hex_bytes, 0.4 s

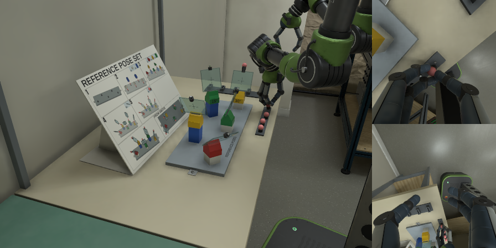R 465 370 1448, -2 99 -10, 87 -3 -48, 54, tips 0 -36 145, 12 35 146, -12 35 146. L 331 510 1142, -1 100 0, 94 1 35, 0, tips 0 9 143, 12 -15 147, -12 2 142. Base. Camera 550, 0 47 88, 100 0 0

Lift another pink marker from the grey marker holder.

8008008008008008009118008008008008008008008008008386624519447924C7FFF80083F8208007CB81B8007C381A800800800
